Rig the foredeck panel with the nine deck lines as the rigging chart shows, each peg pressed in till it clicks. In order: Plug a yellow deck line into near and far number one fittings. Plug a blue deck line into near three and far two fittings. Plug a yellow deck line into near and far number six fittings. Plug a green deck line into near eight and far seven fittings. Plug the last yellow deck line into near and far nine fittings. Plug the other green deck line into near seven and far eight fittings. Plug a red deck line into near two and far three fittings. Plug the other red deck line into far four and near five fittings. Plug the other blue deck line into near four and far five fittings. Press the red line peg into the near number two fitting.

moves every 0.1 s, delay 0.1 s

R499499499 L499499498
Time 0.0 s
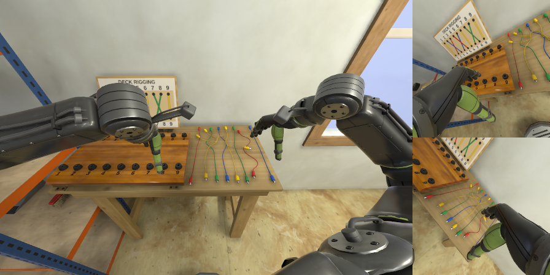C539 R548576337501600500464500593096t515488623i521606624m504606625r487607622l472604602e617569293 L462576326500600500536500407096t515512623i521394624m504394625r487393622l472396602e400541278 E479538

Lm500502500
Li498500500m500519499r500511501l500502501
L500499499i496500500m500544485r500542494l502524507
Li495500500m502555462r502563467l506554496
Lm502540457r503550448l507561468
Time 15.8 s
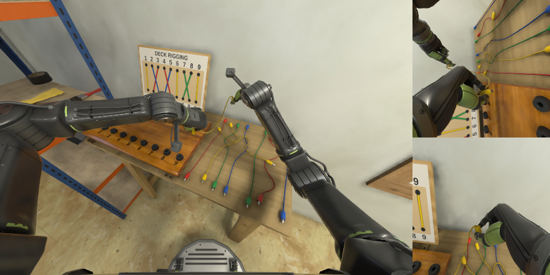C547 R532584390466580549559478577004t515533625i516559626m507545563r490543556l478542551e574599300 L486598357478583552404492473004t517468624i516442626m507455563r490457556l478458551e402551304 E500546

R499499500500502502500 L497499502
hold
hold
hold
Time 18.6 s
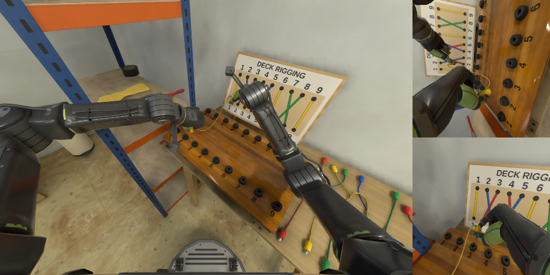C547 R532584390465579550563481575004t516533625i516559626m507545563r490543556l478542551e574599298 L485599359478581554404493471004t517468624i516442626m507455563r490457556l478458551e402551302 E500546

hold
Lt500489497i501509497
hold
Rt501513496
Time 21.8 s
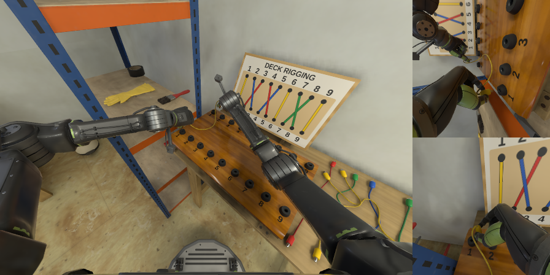C547 R521604412457571556579500561004t515533624i516559626m507545563r490543556l478542551e556596304 L472606376472568568408500461004t517467624i516442626m507455563r490457556l478458551e397561300 E500546

R496506493498500503500 L499503496500500501500
R498504495 L500502497
L500500498500500501500
hold
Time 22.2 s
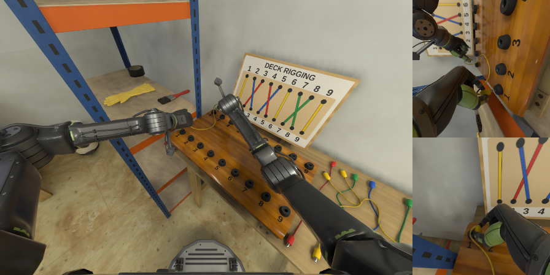C547 R519607410454571554579504561004t515533624i516559626m507545563r490543556l478542551e555598303 L471608375471568568408499461004t517467624i516442626m507455563r490457556l478458551e397562300 E500546

hold
hold
hold
R496500504501500499500 L501499499501500500500
R491502509503500498500
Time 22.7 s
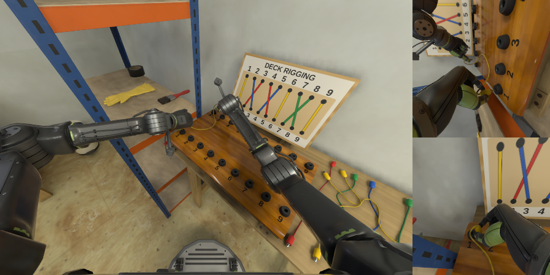C547 R519607410455571554579504561004t515533624i516559626m507545563r490543556l478542551e555598303 L471608375471568568408498461004t517467624i516442626m507455563r490457556l478458551e396562300 E500546

R487504512504500497500 L501501499
R488505512504500497500
R492504507503500498500 L501502499501500500500
R497505502e499494503 L501502499
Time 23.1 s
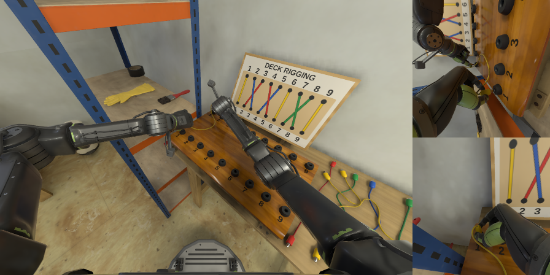C547 R514610416457570558579498561004t515533624i516559626m507545563r490543556l478542551e550595305 L471609375471567568408499461004t517467624i516442626m507455563r490457556l478458551e397563300 E500546

R500504499e503495503 L501503499
R502503499e503497502 L500503499
R501504499e500499501 L500504499
R501504499e499499500 L500503499
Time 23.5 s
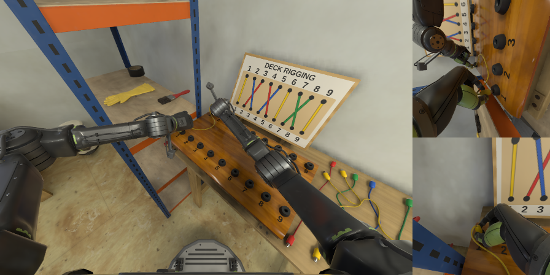C547 R514611417458569558579497561004t515533624i516559626m507545563r490543556l478542551e550593306 L471610375471567569408499461004t516467624i516442626m507455563r490457556l478458551e396564300 E500546

R500503498t502515495i502486495 Lt502488496i502511497
Rt502518494i503483494 L500502500t502485495i502513495
Rt503520493i504481492 Lt502483494i502516494
Rt503522492i504478491 Lt503482493i503519492
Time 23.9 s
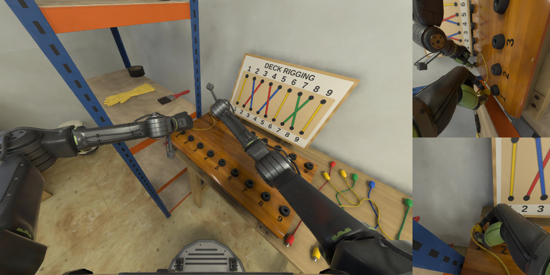C546 R514612417458569559579497561003t516534624i516559626m507545563r490543556l478542551e550593306 L471611375471566569408499461004t516467624i516441626m507455563r490457556l478458551e397564300 E500546

Rt503527489i504473488 Lt504476490i504523490
R501502499t503531487i503470485 L500502499499500500500t505472487i506528486
R501502499499500500500t504531486 L500503499i504529485
R500505499499501500500 L499505499499499500500
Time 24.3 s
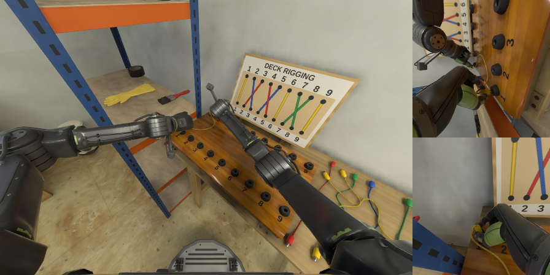C546 R514612417458569558579497561002t516534624i516558626m507545563r490543556l478542551e550593306 L471611375471567569408499461002t515465623i517442626m507455563r490457556l478458551e397564300 E500546

R499506498499503500500i506469485 L498506499
R499507497499506500500e493497501 L498506499
R499508497499510500500e491492503 L497507499
R498509498499512499500e488488504 L497507500
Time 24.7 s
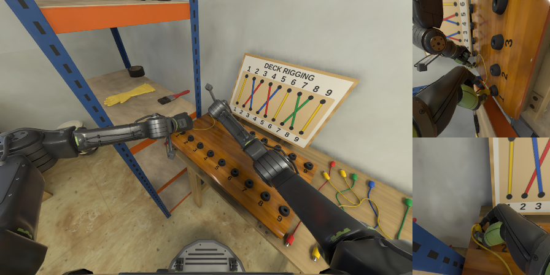C546 R514613417461569561583497556002t517535624i516559626m507545563r490543556l478542551e549593307 L471612376471567569408500461002t515465623i517441626m507455563r490457556l478458551e396565300 E500546

R498508498499511499500e486489504
R499508498498507500500e490493502
Rt501529487i506468484
hold
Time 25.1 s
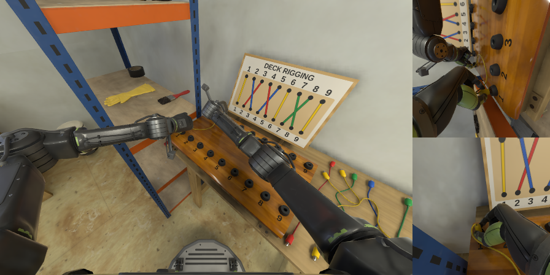C546 R514614417470569566589497545002t518535624i516559626m507545563r490543556l478542551e545588309 L471612376471567569408500461002t515464623i517441626m507455563r490457556l478458551e397565301 E500546

L498506499t507474489i505530486
R499505498t502533484i507464480 L497507499498500501500t508470486i506534482
R499501498499501500500t502535482i507462478 L496508499t508468484i507536480
R498498498t502536482i507461477 L494509498498500501500t508467483
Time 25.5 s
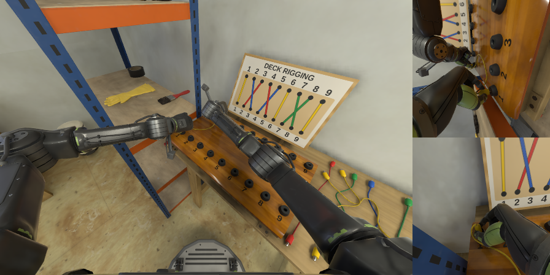C546 R514614417470569565590497544002t517535624i516559626m507545563r490543556l478542551e545588309 L471612376471567568408499462002t515465623i516441626m507455563r490457556l478458551e396565301 E500546

Ri508461477e501495503 L494510498
L494511497498499501500
L494512497
Rt503533484i507464480 L493513498t505468484i508538478
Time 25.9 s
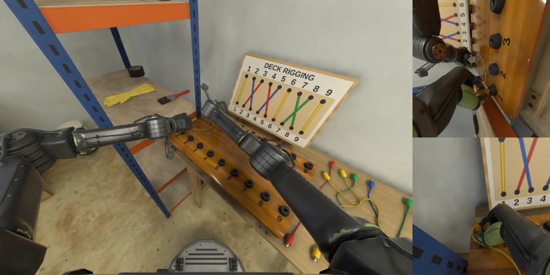C546 R514613417470570565590497544001t516536624i516559626m507545563r490543556l478542551e545587309 L470613375471567569408499462001t515464623i516441626m507455563r490457556l478458551e396565300 E500546

Rt504536482i508461477 L493513498
L493514498
hold
hold
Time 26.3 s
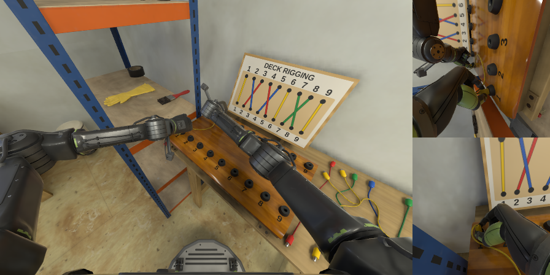C546 R514613417470570565590497544001t516536624i516559626m507545563r490543556l478542551e545587309 L470614375472567569407500462001t514464623i516440626m507455563r490457556l478458551e395566299 E500546

L497504498
R499501499t503528488i506469485 L500498498497498502500
Rt501510497i502489496 L500497498
Rt500499500i500501500
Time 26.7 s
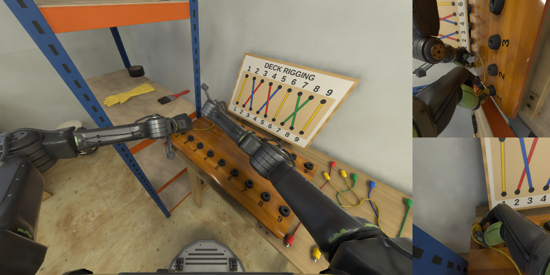C547 R514613416470570565590497544002t516535624i516559626m507545563r490543556l478542551e545587308 L470613375470568567408498461002t516464623i516441626m507455563r490457556l478458551e396565300 E500546

Rt500497500i500503500
Rt500495500i499504500
Rt499492500i499506499m500499505r500498504l500500503
Rt499495500m500499504r500499504l500499503
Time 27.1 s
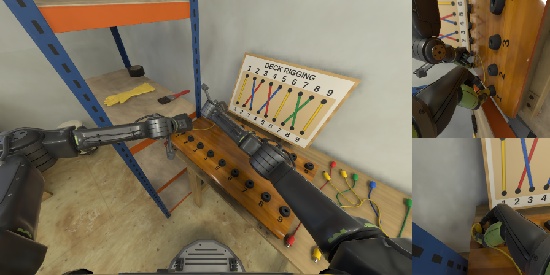C547 R514614416470570565590498544008t516531624i515564626m507545563r490543556l478542551e545587308 L471613374470568567408497461002t516464623i516441626m507455563r490457556l478458551e397565299 E500546

Rt500498500i500502499m500499507r500498507l501498506
R501497498i500499500
R501495498m499501504r500500503l500500503
R501492498m499501503r500500502l500500502e502493503
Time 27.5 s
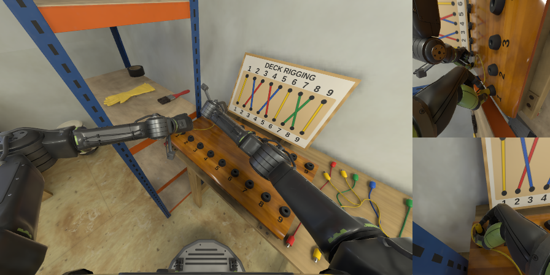C547 R514614416470570565590498544012t515528624i515567625m507543570r490540563l479540557e545587308 L471613374470568567408497461002t516464623i516441626m507455563r490457556l478458551e397565299 E500546

R500490498m500500502r500500502e504491503
R500490498m500500502e503491503
R501493498m500500502l500500501 Lt502467483
Rr500500501
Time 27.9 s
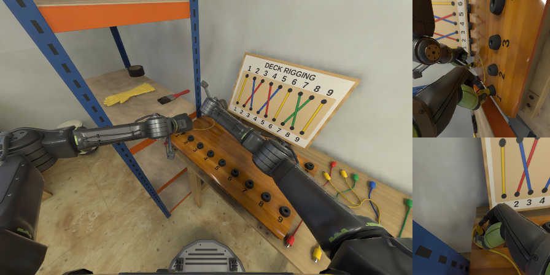C547 R513610416470570565590497544012t515528624i515566626m506544573r490541565l479540559e547585309 L471613374470568567408497461002t516464623i516441626m507455563r490457556l478458551e397565299 E500546

hold
hold
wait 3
R500501499
R501502500t500504500i500494500
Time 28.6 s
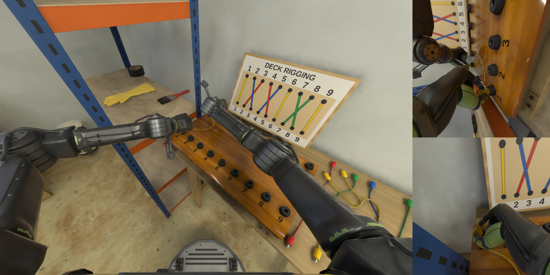C547 R514610416470570565590498544012t515528624i515566626m506544574r490541566l478540559e548584309 L471613374470568567408498461002t516464623i516441626m507455563r490457556l478458551e397565299 E500546

R501501499
Rt500504500i501494500
Rt499503500i500498499
Rt500503500i500499499
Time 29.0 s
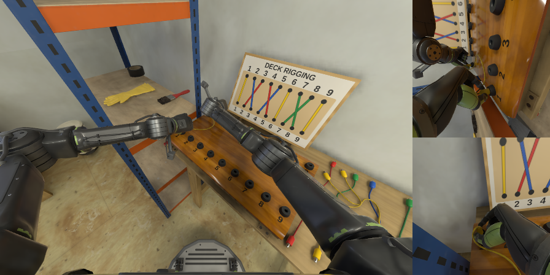C547 R514611416470570565590498544006t515531624i515562626m506544574r490541566l478540559e547584309 L471613374470568567408497461002t516464623i516441626m507455563r490457556l478458551e397565299 E500546

Rt500504500
Rt500505498i501492498
Rt502519493i504478492m500499497r500500498l501500498
Rt504531485i507466483m500500497r500500497
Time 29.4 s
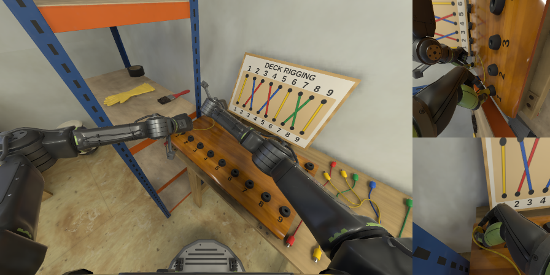C547 R514611416470570565590498544003t515534624i515561625m506544574r490541566l478540559e547584309 L471613374470568567408498461002t516464623i516441626m507455563r490457556l478458551e397565299 E500546

Rt505535482i508464480m500500497l501500497
Ri507465480m500500497r500500497
Rm500500497r500500497l500500498e501495501
Rm500500497r500500497l500500498
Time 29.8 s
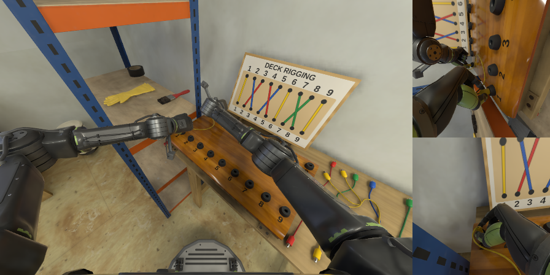C547 R514611416470570565590498544001t515535623i516559625m506544570r490540562l479540556e547584309 L471613374470568567408498461002t516464623i516441626m507455563r490457556l478458551e397565299 E500546

Rm500500497r500500497l500500498
hold
Rm500500497r500501497l500501498
Lt501467483
Rm500500497l500501498
Rm500501498r499501498
hold
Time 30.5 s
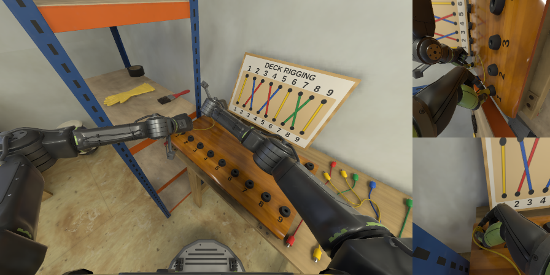C547 R514611416470570565590498544001t515535623i516559625m506544564r490541557l478541552e548583309 L471613374470568567408497461002t515464623i516441626m507455563r490457556l478458551e397565299 E500546

hold
hold
R499504497e500496500
R498510496501499500500e501497501
R499511496
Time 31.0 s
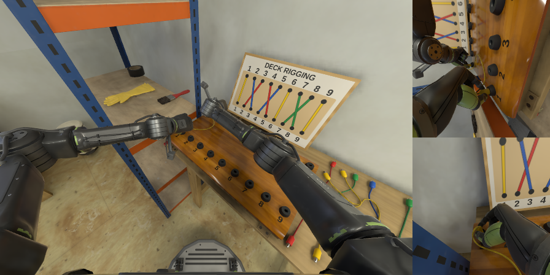C547 R513612416470569566590497544001t515536623i516559625m506545563r490542556l478541551e548583310 L470613374470568567408498461001t515464623i516441626m507455563r490457556l478458551e396565299 E500546

R499510496
R499511497
R499510497t502526489i505472487r500501500l500501499 Lt500475489i506530486
R499503497t500509497i501490497l500501500 L500498499t500491497i502511496
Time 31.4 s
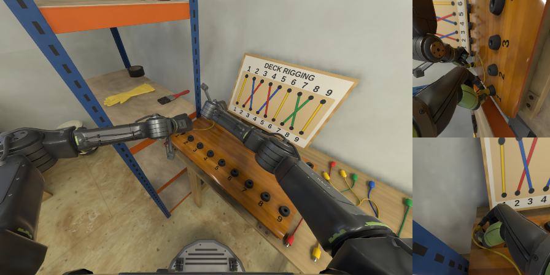C547 R513612417470568567590496544001t516536623i516560625m506545563r490542556l478541551e549583311 L470613375470568567408497461002t515464623i516441626m507455563r490457556l478458551e396565300 E500546

R499496497497500500500t500499500i500501500r500499500l500500501 L501498500t500501500i500499500
R498494498t500497500i500502500r500499500l500499501 Lt500503500i500497500
R498494498t500495500i500503500 L501497499t500504500i499495500
R501491496500499499500t500491500i500505499m500498503r500500503l500500502 L502492495t499509500i499491499m500502503r500502504l500502503
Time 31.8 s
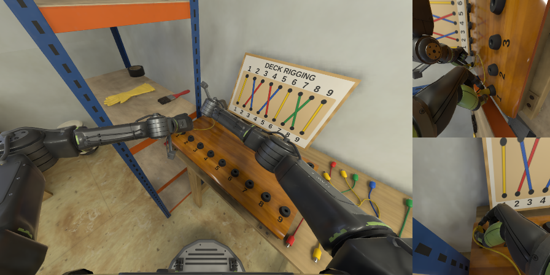C547 R513611416470570565590497544006t516534623i516565626m506545563r490541556l478541552e549582310 L471613374469568566408497461006t516467623i515438626m507455563r490457556l478458551e397565300 E500546

R504485494500499498500t499492501i499505499m500499503r500499504l501498505 L504486492499501500500t500507501i500493499m500501504r500501503l500501503
R507478492501497496500m500498508r500499507l501499504 L507480487496501500500i500497500m500501507r500502507l501502505
R509473491500494494500i499500500m500499507 L510476483494502501500t500501501m500500506r500501504l501501502
R512470490500492491500i500498500m500500503r500500504l501500502 L514474482492503501500m500500506l501502503
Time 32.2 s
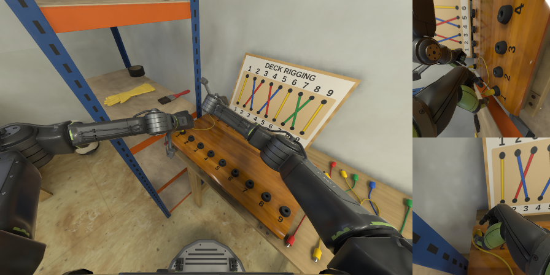C547 R515604414471571564588493548016t515525624i515570625m506543569r490540562l478540556e553581311 L473607371470571564408496462016t515475624i515431625m507457569r490459561l478460555e397562300 E500546

R513470490500490489500m500500502l500500502e526488502 L515476481490504500500i500501500m500500504r500500502l501501503e506475504
R515474491500489487500m500500502r500500502e526487502 L516482482489505500500
R516477493500488486500l500500502e525488500 L517486484488505500500m500500502r500500502l500500502
R516480493500487486500m500501502 L517489485488505501500r500500502
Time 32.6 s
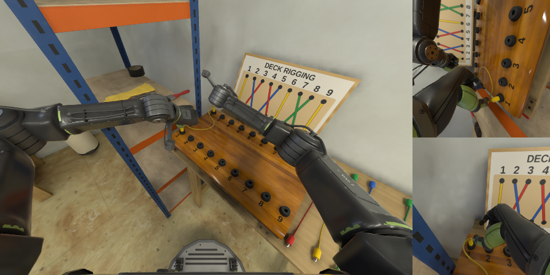C547 R520593410475577559577479560015t515525624i515569625m507542573r490540565l478540558e564577312 L479599363474579555405490469016t515475625i515431626m507457573r490460564l479461558e399552302 E500546

R516480493500487486500 L516489485488505501500l500500501
R516481493500488486500 L516491485488505500500
R515480493500488486500 L516490485488505500500
R515480493500487486500 L516490485487505500500
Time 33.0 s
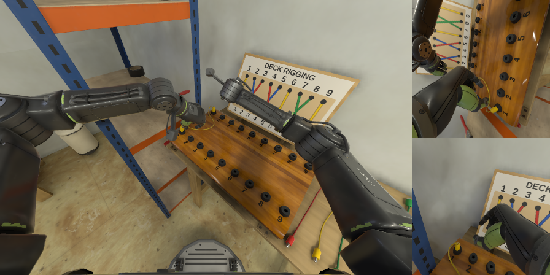C547 R527585407481582555558465573016t515525624i515568625m507543574r490540566l478540559e575572310 L486595356477588542404484479016t515475625i515431626m507457574r490460566l479461559e404547304 E500546

R515480493500487486500 L516490485487505500500
R515480493499488486500 L516490485488505500500
R515480493499488486500 L517490485488505500500
R515480492500487486500e519482494 L516490485488505501500
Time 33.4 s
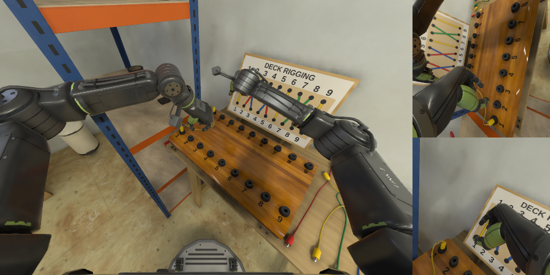C547 R534577404489586551535456582016t515525624i515568625m507543574r490540566l478540559e584567308 L493591349479594526402481490016t515475625i515431626m507457574r490460566l479461559e410545307 E500546

R515481492500487486500 L516491485488505501500
R513482493500489487500 L514492486489504500500
R511485494500491489500 L512493489491503500500
R507489496500493492500 L507495492493503500500
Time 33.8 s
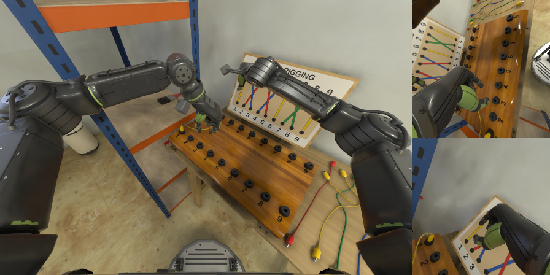C547 R540570401498587549511451587016t515525624i515568625m507543574r490540566l478540559e592560305 L499588343480597511402479500016t515475625i515431626m507457574r490460566l479461559e417544311 E500546

R504493497500495495500 L504496494496502500500
L502498497498501500500e504498501
hold
L499499499
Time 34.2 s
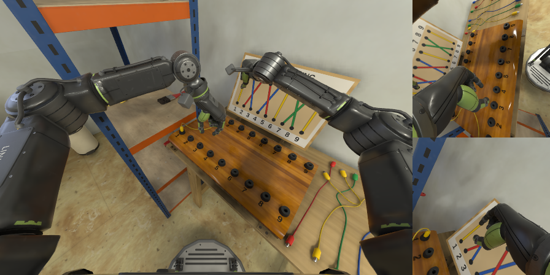C547 R542567400501587549502451587016t515525624i515568625m507543574r490540566l478540559e594557303 L501587341479598506402479504016t515475625i515431626m507457574r490460566l479461559e420544312 E500546

hold
R499498499
hold
R499498499
R498499499 L498499499
hold
R499499499
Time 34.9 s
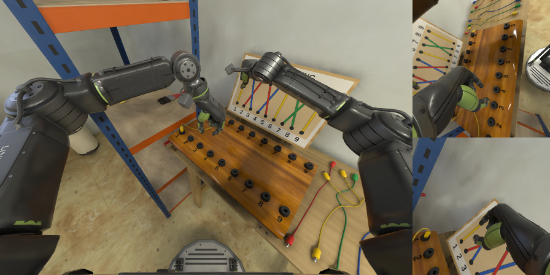C547 R542567400500587549503451587016t515525624i515568625m507543574r490540566l478540559e594557304 L501587341479598506402479504016t515475625i515431626m507457574r490460566l479461559e420544311 E500546

hold
hold
B499499499
B495494497
L500499498 B489487495
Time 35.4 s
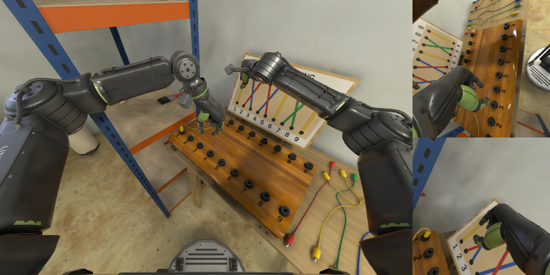C547 R542568400501587549503451587016t515525624i515568625m507543574r490540566l478540559e594557304 L501587341480598506402479504016t515475625i515431626m507457574r490460566l479461559e420544311 E500546

B483481492
B477475488
B472469485
B468463483
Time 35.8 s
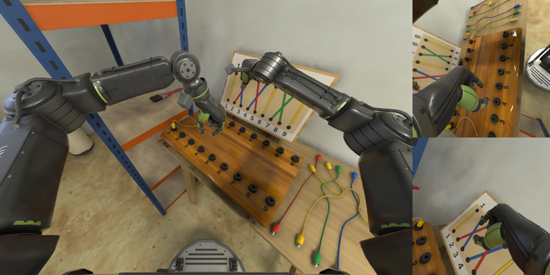C547 R542567400501587549503451587016t515525624i515568625m507543574r490540566l478540559e593557305 L501587340480598506402479504016t515475625i515431626m507457574r490460566l479461559e419543312 E500546

B464459481
B460456479
B457453478
B455450476
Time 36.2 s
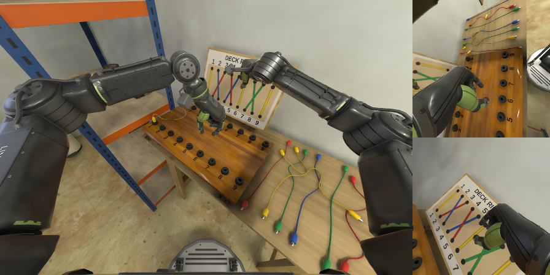C547 R542568400501587549503451587016t515525624i515568625m507543574r490540566l478540559e591557306 L501587341480598506402479504016t515475625i515431626m507457574r490460566l479461559e417544312 E500546

B454448475
B453448475
B453448476
B454449476
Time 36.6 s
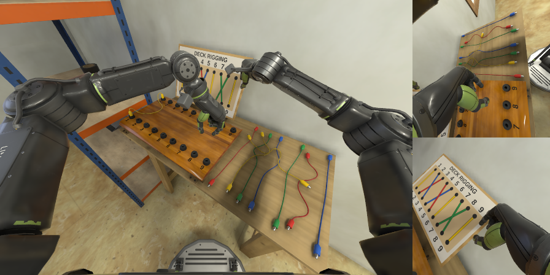C547 R541567400500587549503451587016t515525624i515568625m507543574r490540566l478540559e590557307 L501587341479598506402479504016t515475625i515431626m507457574r490460566l479461559e416544313 E500546

B455450476
B457453477
B460456479
B464460481
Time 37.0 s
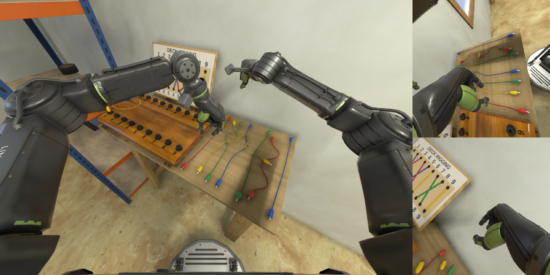C547 R541567400500587549503451587016t515525624i515568625m507543574r490540566l478540559e590557307 L501587341479598506402479504016t515475625i515431626m507457574r490460566l479461559e416544313 E500546

B468464484
B473469486
B478475488
B484481491
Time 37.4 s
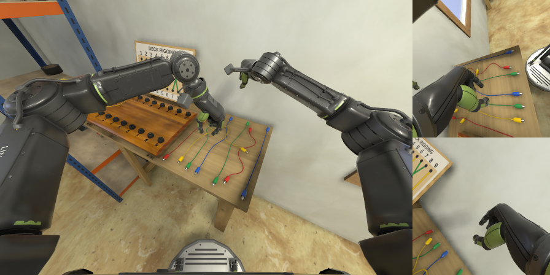C546 R541567401500587549503451587016t515525624i515568625m507543574r490540566l478540559e591557306 L500587342479598506402479504016t515475625i515431626m507457574r490460566l479461559e417544313 E500546

B489487494
hold
hold
hold
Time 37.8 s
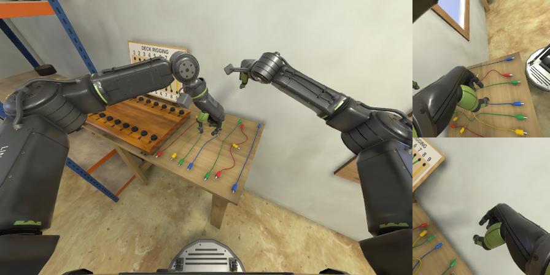C546 R541567401500587549503451587016t515525624i515568625m507543574r490540566l478540559e593557305 L500587342479598506402479504016t515475625i515431626m507457574r490460566l479461559e419544312 E500546

hold
hold
hold
hold
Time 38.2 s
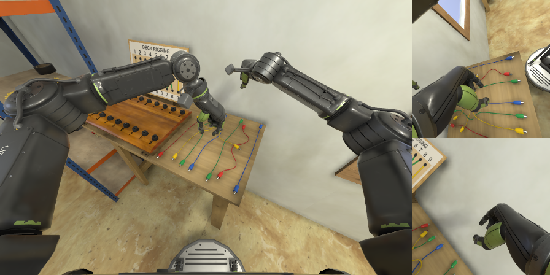C547 R542568400501587549503451587016t515525624i515568625m507543574r490540566l478540559e594557303 L501587341479598506402479504016t515475625i515431626m507457574r490460566l479461559e420544311 E500546

hold
hold
hold
R502502498500499498500 L501500497499501500500
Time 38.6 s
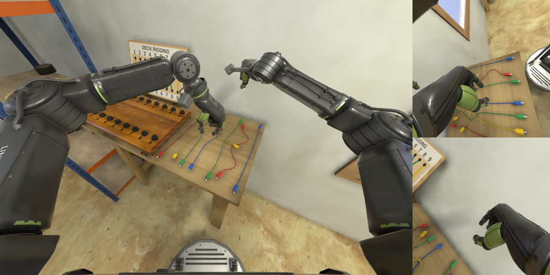C547 R542567400500587549503451587016t515525624i515568625m507543574r490540566l478540559e594557304 L501587341479598506402479504016t515475625i515431626m507457574r490460566l479461559e420544311 E500546

R506505498500497496500 L503502495497501500500
R511511498500494494500 L506505492494502500500
R515516498500492491500 L508508490492504500500
R519520498500490488500 L511510488490505500500
